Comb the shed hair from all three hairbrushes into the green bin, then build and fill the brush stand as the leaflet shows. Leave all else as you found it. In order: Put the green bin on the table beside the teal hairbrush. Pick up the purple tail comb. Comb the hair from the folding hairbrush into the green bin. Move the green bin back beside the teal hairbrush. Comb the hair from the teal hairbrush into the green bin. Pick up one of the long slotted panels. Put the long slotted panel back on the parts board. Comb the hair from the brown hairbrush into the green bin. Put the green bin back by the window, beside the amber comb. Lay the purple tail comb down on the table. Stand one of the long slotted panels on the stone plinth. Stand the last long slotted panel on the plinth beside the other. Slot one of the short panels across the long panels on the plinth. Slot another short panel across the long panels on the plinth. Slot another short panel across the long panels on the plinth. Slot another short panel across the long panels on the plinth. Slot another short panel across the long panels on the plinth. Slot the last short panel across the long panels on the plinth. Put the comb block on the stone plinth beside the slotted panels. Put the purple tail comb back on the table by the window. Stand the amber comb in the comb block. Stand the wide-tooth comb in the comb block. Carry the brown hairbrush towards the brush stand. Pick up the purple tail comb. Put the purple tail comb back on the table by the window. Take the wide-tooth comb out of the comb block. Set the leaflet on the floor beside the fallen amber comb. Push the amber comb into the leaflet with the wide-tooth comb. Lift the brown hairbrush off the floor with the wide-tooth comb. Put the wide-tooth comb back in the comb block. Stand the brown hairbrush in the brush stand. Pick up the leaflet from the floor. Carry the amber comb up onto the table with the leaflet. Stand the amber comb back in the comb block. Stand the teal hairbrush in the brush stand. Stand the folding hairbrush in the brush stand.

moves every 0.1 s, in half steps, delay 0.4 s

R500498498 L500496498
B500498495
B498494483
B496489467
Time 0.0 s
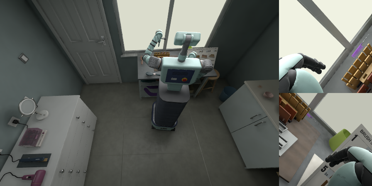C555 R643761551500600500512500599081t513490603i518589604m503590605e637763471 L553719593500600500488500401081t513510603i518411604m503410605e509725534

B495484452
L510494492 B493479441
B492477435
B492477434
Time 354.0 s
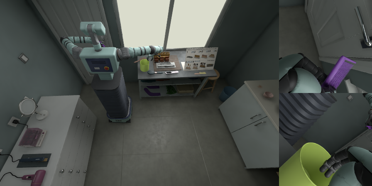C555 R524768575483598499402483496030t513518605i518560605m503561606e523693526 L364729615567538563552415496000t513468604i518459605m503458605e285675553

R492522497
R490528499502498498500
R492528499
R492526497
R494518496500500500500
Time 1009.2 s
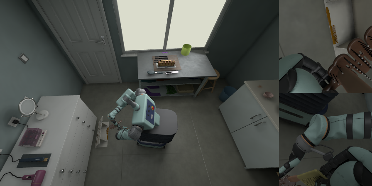C555 R400881390466592518559536427000t513533604i519544605m504546605e444839453 L398924404438502578519403518011t513474604i518449605m503451605e429838339

Lt500494498i499502499m500504498
Lt501485496i499505497m500506498
Lt502479493i499509495m501508498
Lt502479492i499510495m501507497
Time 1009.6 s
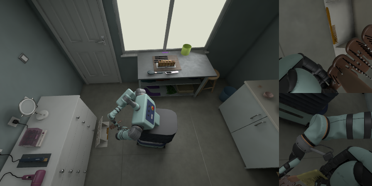C555 R400881390466592518559536427000t513533604i519544605m504546605e444839453 L398924404438502578519403518006t513473605i518454606m503454606e429838339

Lt501481493i499512495
Lm500508496
hold
hold
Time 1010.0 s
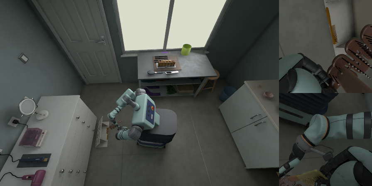C555 R400881390466592518559535427000t513533604i519544605m504546605e444839453 L398924404438502578519403518003t513471604i518455605m503456605e429838339

hold
hold
hold
hold
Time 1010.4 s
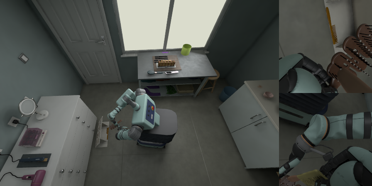C555 R400881390466592518559535427000t513533604i519544605m504546605e444839453 L398924404438502578519403518003t514470604i519455605m503456605e429838339

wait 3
R501496501499500499500
R501494501497500497500
R500494500494500495500
R500492500493500493500
R500490500491500492500
R500490503491500492500
R500488503493500493500
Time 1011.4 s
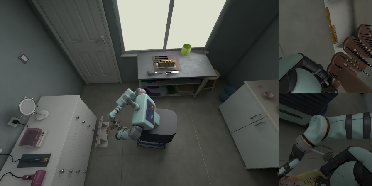C555 R400881390467593517559534427000t513533604i519544605m504546605e444839453 L398924404438502578519403518003t514471604i519455605m503456605e429838339

R500484503493500493500
R497478503494500495500
R497474503496500496500 Lt500482493m501509495
R499470504496500496500t502510497i498493497m500497498e494494500
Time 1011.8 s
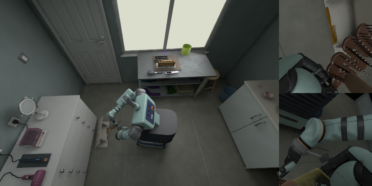C555 R400880390473596511561526425000t513534604i519544605m504546605e444838454 L398924404438502578519403518003t514471604i519455605m503456605e429838339

R497470506496500496500
R495470514497500497500 L501496499
R490470526497500497500 L500496494
R485468540 L498492482
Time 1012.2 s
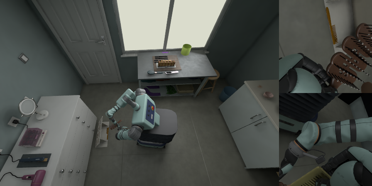C555 R400876391477597506562520424000t513534603i519545605m504546605e443837455 L398924404438502578519403518003t514471604i519455605m503456605e429838339

R483466552 L496488469
R480466558 L492486455
R483466558501502499500 L489484444499500501500
R490468553500508497500 L488480441497500503500
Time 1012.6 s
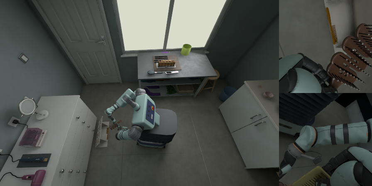C555 R398870394480598503562516423000t513534604i517545605m504546605e441835458 L398924404438502578519403518003t514471604i519455605m503456605e429838339

R500468548498514496500 L491476444496500507500
R509470543500522494500 L496466448492500517500
R516472539498528493500e520500537 L499456450487500526500
R520474537498530493500 L502450453483498531500t499482493
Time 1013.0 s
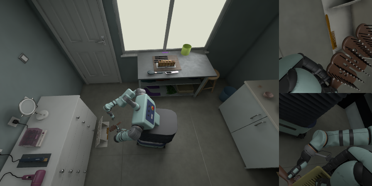C555 R394864406480598503562515423000t513534604i517545605m504546605e439830467 L396922395438502578519404518002t514471604i519455605m503456605e425835331

R522474539498530493500 L502448456480498534500
R523472537497530492500 L502446456481498536500e500492470
R520472537497528492500 L502446453481498536500
R520474537498528493500 L502446453481498536500
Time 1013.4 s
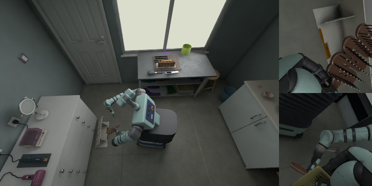C555 R395858416484599505549512414000t513534604i517545605m504546605e442828477 L395915383437500578530408524002t514471604i519455605m503456605e422832320

R522474539497530492500 L503448455482498538500
R522474539497530492500 L503448455482498538500
R520474534498528493500 L503446455481498536500
R516478528500522494500 L503446455481498536500
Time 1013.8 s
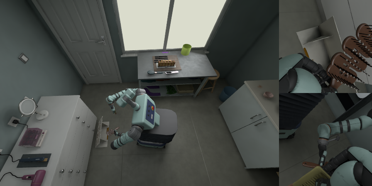C555 R400853423490599506532509406000t513534604i517545605m504546605e448827487 L395905374437497577549421536002t513471604i519455605m503456605e421829312

R511484521500516494500e516496515 L500446455481498536500
R508490512500508497500 L500448455481498536500
L503448455481498536500t499482493i498511495m501510494
L503448455482498535500
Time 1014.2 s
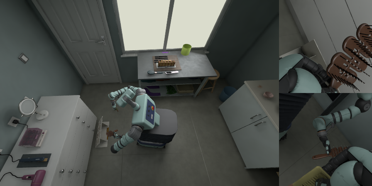C555 R405847432497600505508505400000t513534604i517545605m504546605e455824496 L396892363438491578568446549002t513471604i519455605m503456605e423827303

L503446455483500536500e504482471
R501498499499502499500 L503448455482500538500
L501452457482498535500
R501496501500500500500 L500460467487498526500
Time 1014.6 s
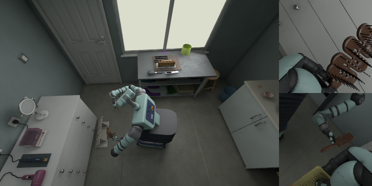C555 R406845435500600505500505400000t513534604i517545605m504546605e458823499 L396881353439487579578473556002t513471604i519455605m502456605e425824295

R501496501t501509497i500492497m500498500 L502472477491500519500
L502486489
Lt499482493m503510494
hold
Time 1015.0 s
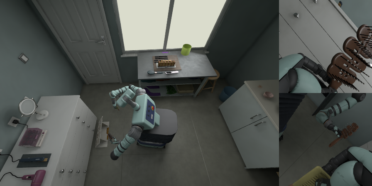C555 R406845435501600504499504400000t513534604i517545605m504546605e458823498 L396870343443483580581502558002t513471604i518455605m501457605e426819287

hold
R501494499 L501494501
R501488499e499482501 L500486500e506492500
R503478500m500497498e500464506 L500478500500500503500e514484496
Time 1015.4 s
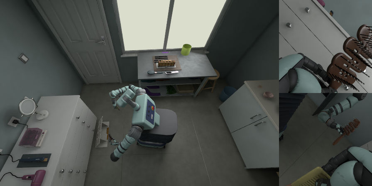C555 R406845435501600504500504400000t512534604i518545605m504546606e458823499 L396867340444482581581511558002t513471604i518455605m501457605e427818285

R503470503500500503500e504454504 L501470499e520478499
R503466500e506448500 L503466500e521470500
R501458499e507440495 L500460500e524460503
R502454501e508436491 L500456500e526456504
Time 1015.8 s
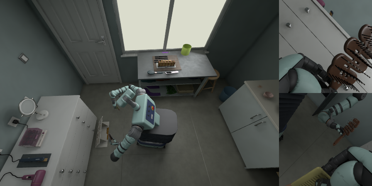C555 R406844435501600504500504400000t512534604i518545605m504546606e458821499 L396866340444482581581511558003t512472605i518456605m502457605e428817285

R502448501e508434491 L503448500e524452503
R503444500e505432494 L503442500e524448500
R501448498502500501500e505436491 L500448500e523452501
R500456500e508444488 L500456500e522458508
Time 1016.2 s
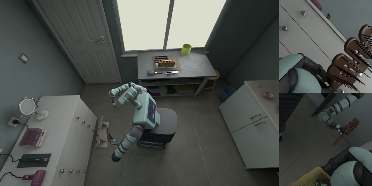C555 R406837435499600504500504400000t512534604i518545605m503546605e459809500 L396859340444481581580512558003t512472605i518456605m502457605e433810284

R502458501e509448486 L500458500e521460510
R503456500e509448486 L501458498e521460509
R503456500e509448486 L503456500499500502500e521460509
R502456501e507446488 L503454500e521458509
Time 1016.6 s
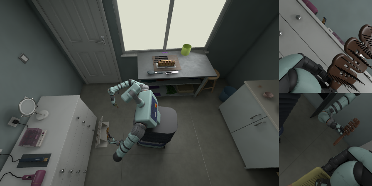C555 R406825435499600505500505400000t512534604i518545605m503546605e461794499 L396847340444481581580512558003t512472605i518456605m502457605e438798283

R502458501e507448485 L502458501e520460511
R503458500e507450485 L500458500e518458510
R501458498e507450485 L503458500e518460509
R501456498e506448487 L503454500e517458508
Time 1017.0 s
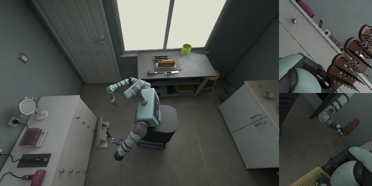C555 R406816435499600505500505400000t512534604i518545605m503546605e464782496 L396838340445480581580513558003t512472605i518456605m502457605e443789285

R502456501e506450487 L502456501e517460508
R502458501e506454487 L502460501e518462509
R503460500e504454485 L501460498e518462509
R503460500e504454485 L501460498e517462511
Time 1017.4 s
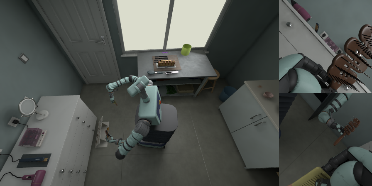C555 R406808435499600505500505400000t512534604i518545605m503546605e466770494 L396829340445480581580513558003t512472605i518456605m502457605e448780286

R503460500e504454485 L502460501e515462510
R501460498e504454485 L503460500e515462510
R502456501e504452485 L503456500500498497500e515460507
R502456501e504452485 L503456500e517460508
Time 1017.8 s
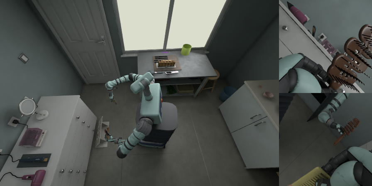C555 R406799435499600505500505400000t512534604i518545605m503546605e467759492 L396821340445481581580513558003t512472605i518456605m502457605e452771288

R503456500e502452484 L502458501e515462510
R503456500e503454487 L502456501e514462508
R503458500e501456486 L501458498e514464508
R501460498e501456486 L501458498e514464508
